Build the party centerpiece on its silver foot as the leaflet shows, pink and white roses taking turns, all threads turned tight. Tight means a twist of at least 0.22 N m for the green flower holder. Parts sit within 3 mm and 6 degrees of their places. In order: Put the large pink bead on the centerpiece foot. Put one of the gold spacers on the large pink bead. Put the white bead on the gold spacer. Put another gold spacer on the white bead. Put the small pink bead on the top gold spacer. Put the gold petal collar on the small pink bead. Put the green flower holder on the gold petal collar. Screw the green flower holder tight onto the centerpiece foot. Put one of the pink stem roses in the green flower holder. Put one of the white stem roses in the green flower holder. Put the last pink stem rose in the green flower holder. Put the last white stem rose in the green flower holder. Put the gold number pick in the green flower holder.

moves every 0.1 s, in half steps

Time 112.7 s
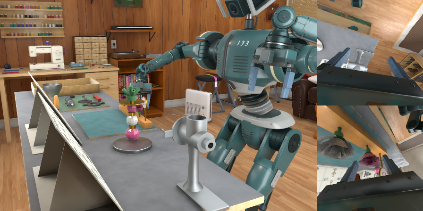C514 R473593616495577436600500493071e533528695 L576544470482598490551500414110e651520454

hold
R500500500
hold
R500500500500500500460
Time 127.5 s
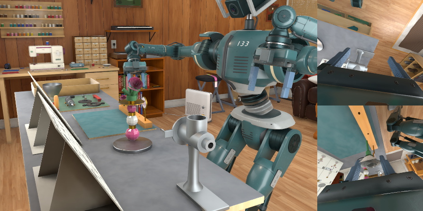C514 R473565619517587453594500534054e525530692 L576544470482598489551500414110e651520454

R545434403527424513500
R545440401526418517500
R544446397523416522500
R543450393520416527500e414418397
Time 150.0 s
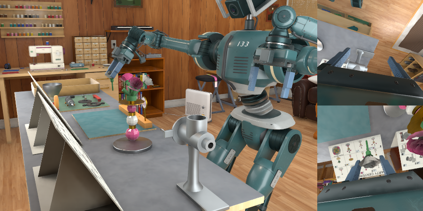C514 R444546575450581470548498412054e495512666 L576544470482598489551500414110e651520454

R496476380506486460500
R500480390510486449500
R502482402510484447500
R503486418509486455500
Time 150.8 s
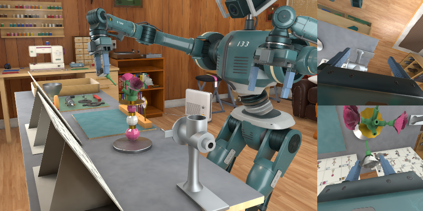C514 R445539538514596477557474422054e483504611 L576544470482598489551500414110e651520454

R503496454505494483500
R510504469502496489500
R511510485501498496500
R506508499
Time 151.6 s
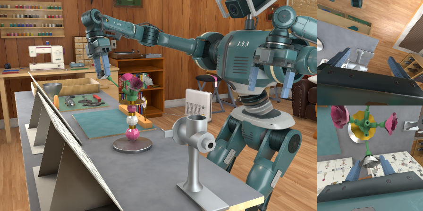C514 R448541532521596480557471423054e486505597 L576544470482598490551500414110e651520454

R521506504
R521508504
R513510503
R506514501500500498500
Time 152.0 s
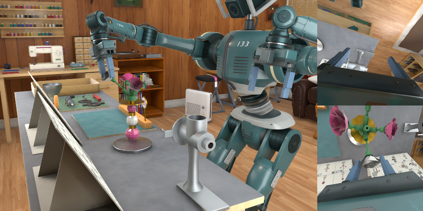C514 R452543533521596480557471423054e484505603 L576544470482598490551500414110e651520454

R504514501
R507512503
R509508502
R506508501
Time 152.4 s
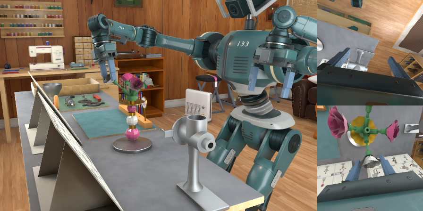C514 R453545533521596480557471423054e483507605 L576544470482598490551500414110e651520454

hold
hold
hold
R507508503
R515516505
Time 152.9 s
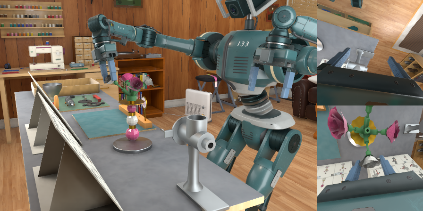C514 R454545533521596480557471423054e483507606 L576544470482598490551500414110e651520454

R518520507
R515518505
R509510504
hold
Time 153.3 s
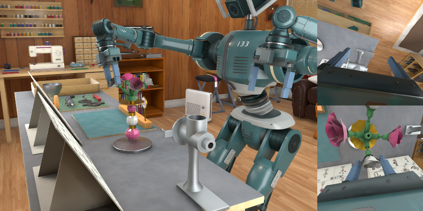C514 R456549534521596479557471423054e482509610 L576544470482598490551500414110e651520454

hold
R500500500500500500500
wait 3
R500500500500500500515
hold
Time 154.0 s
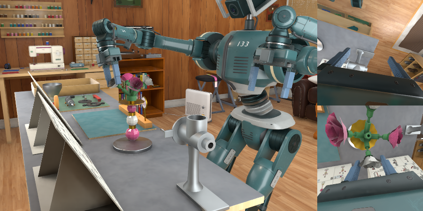C514 R457549534521596479557471423062e482509610 L576544470482598490551500414110e651520454

hold
hold
hold
hold
R502472500
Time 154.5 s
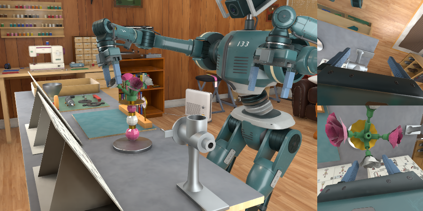C514 R456548535521596479557471423069e482509610 L576544470482598490551500414110e651520454

R503448504
R501444514502508500500
R494458532502518502500
R489470564505532503500
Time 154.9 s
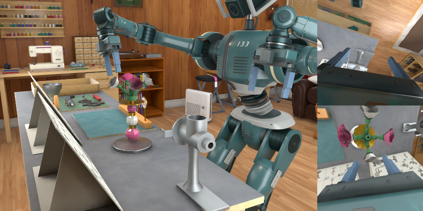C514 R456537539518596479550473418069e482504612 L576544470482598490551500414110e651520454

R487484595507544503500
R491500614507560505500
R499514623509572504500
R515526622513584501500e525502621
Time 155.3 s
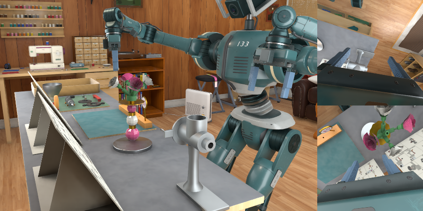C514 R455538564504598480507480402069e484504637 L576544470482598490551500414110e651520454

R530534616514590499500
R549542608516592497500
R561548600515590495500
R572556589515586493500
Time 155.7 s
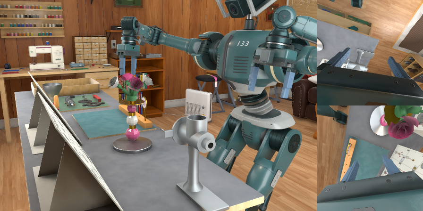C514 R466548587496600491443491418069e491507659 L576544470482598490551500414110e651520454

R575566578513578491500
R571578565511570492500
R560582551507558493500
R537576531505538493500
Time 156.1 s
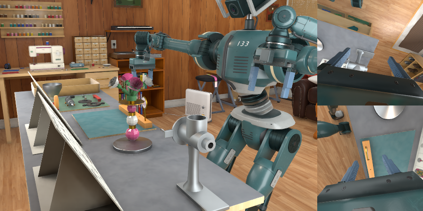C514 R480564600499600499411498454069e499515672 L576544470482598490551500414110e651520454

R517562513503522495500
R505536503502510498500
hold
R500500500
hold
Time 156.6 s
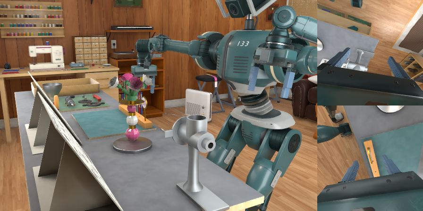C514 R481571601500600500409500460069e500517673 L576544470482598490551500414110e651520454

R500504500500500500460
R504530501500500500460e503498504
R507560503500498500463
R503566504
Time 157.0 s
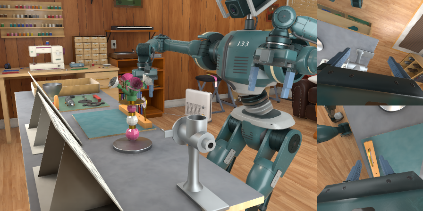C514 R482577601500600500409500459047e500517674 L576544470482598490551500414110e651520454

R502558502
R500534500
R500512500
hold
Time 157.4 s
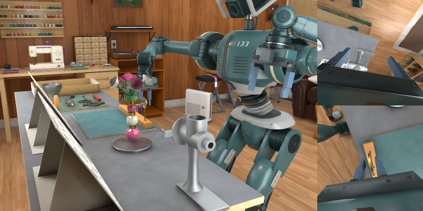C514 R482585601500600500409500459028e500519673 L576544470482598490551500414110e651520454

hold
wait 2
R500500500500500500472
hold
hold
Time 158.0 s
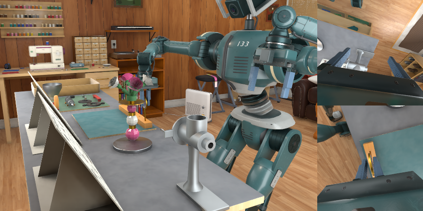C514 R482585601500600500409500459013e500519673 L576544470482598490551500414110e651520454

hold
hold
hold
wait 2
R500466500
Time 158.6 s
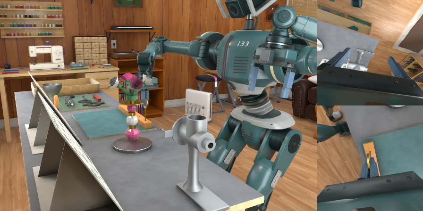C514 R482585601500600500409500459003e500519673 L576544470482598490551500414110e651520454

R500428500
R500398500
R500384500500500500500
R498374500
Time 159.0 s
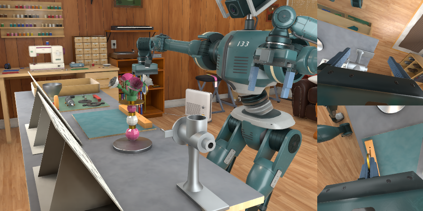C514 R482565601500600500409500459003e501516674 L576544470482598490551500414110e651520454

R497368496498498500500e496460489
R497370484487492505500e500460492
R494372469476486511500
R489378447466482515500
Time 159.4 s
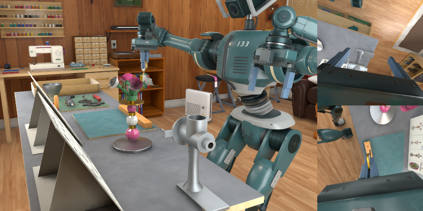C514 R481537598496599490411492454003e500508672 L576544470482598490551500414110e651520454

R487388425463478518500
R483406408477474515500
R483424395494474511500e464434415
R482444383502474512500e465432397
